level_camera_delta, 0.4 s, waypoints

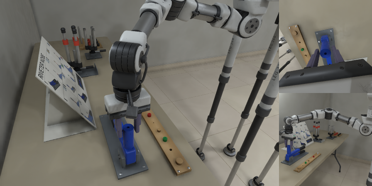R -26 387 394, 0 100 0, -92 0 -39, 41. Base. Camera 1293, 1 55 84, 100 -2 0

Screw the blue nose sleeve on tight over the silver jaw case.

R500499500500427500500
